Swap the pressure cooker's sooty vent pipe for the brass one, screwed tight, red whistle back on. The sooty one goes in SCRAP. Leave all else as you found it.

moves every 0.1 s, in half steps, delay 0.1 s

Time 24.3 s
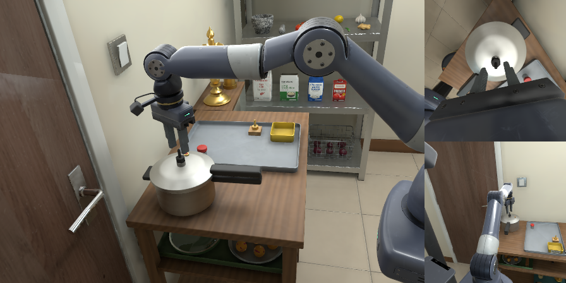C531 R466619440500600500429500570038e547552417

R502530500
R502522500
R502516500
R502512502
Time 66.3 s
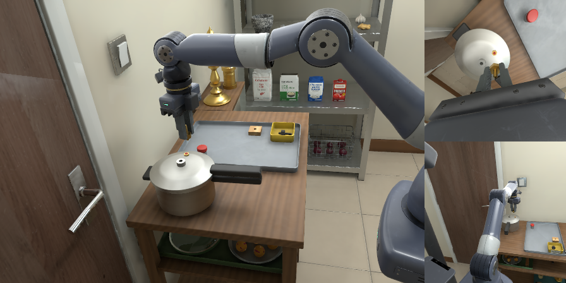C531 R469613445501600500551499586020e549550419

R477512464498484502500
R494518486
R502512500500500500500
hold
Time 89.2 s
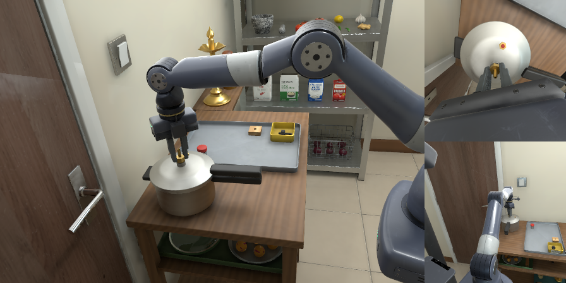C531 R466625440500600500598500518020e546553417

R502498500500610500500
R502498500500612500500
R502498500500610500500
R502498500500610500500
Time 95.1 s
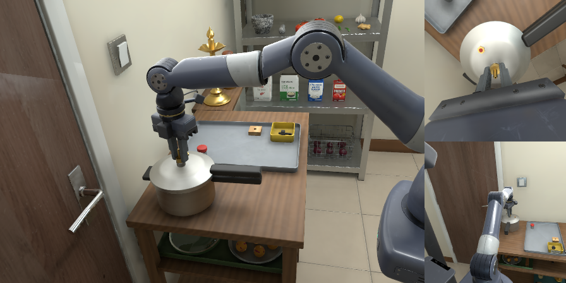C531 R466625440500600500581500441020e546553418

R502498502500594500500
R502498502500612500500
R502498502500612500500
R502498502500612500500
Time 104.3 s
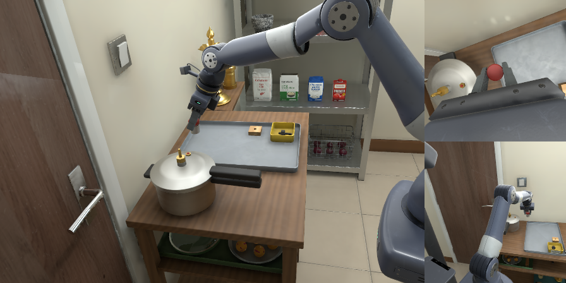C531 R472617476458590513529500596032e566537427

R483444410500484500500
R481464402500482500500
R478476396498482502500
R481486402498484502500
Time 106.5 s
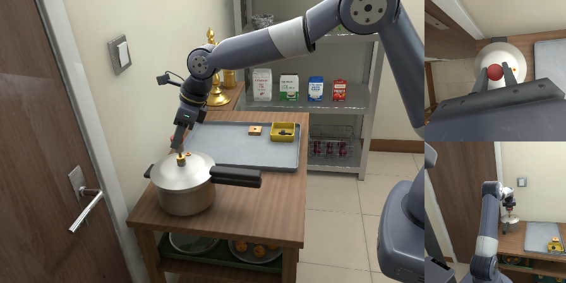C531 R465614441456590503508500600032e566533414

hold
hold
R502502500
R502506502
R502510502
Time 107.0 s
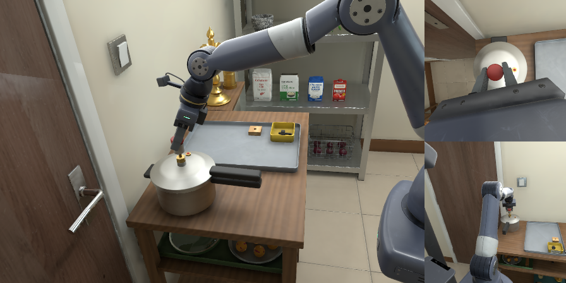C531 R465615441456590503508500600032e566533414

R502510500
R502510500
R502508500500500500530
hold
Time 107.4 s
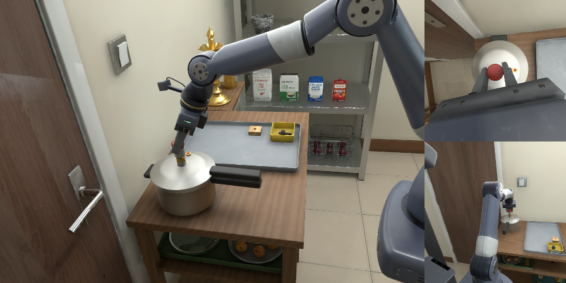C531 R465617441456590503508500600038e565534414

hold
hold
hold
hold
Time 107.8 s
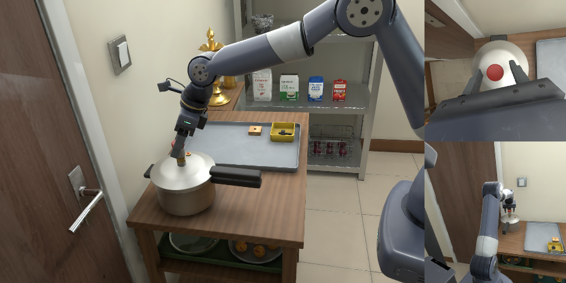C531 R465617441456590503508500600062e565534414

R504496500
R508486500
R516472500500500500540
R530450500500500500540
R544430497500502500540
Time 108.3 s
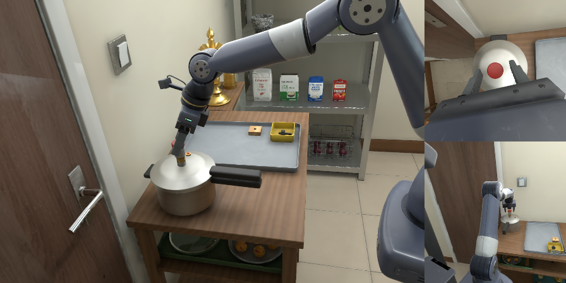C531 R467613441456590503508500600071e569531413

R556420493500502500534
R560420491500502500500
R556432491
R548442493
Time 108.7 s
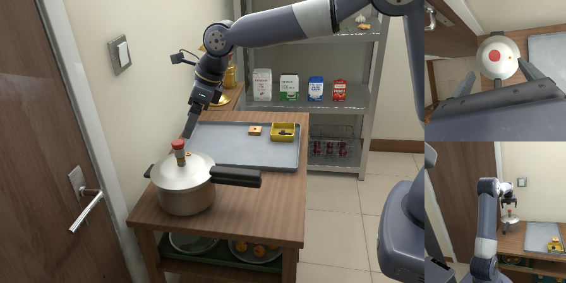C531 R478597439456590504509500600107e582523409

R534458496
R522476498
R510490500
R504496500
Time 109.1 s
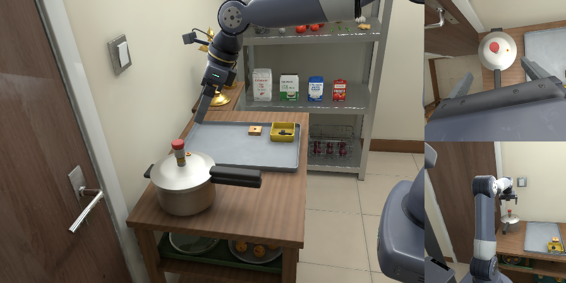C531 R484590438456590504509500600109e588521408

hold
hold
hold
hold
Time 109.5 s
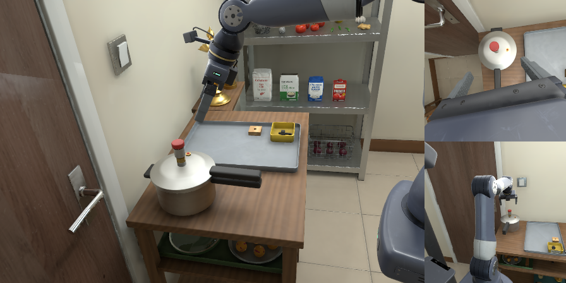C531 R485589438456590504509500600109e588521408

R502500502
hold
hold
hold
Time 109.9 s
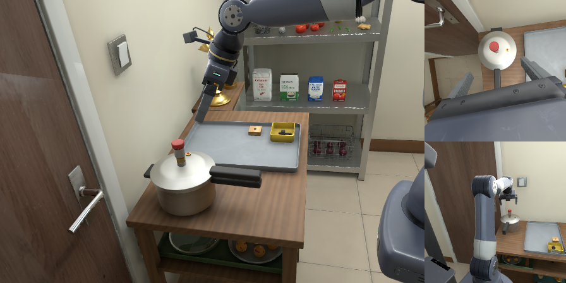C531 R485589438456590504509500600109e588521408

done
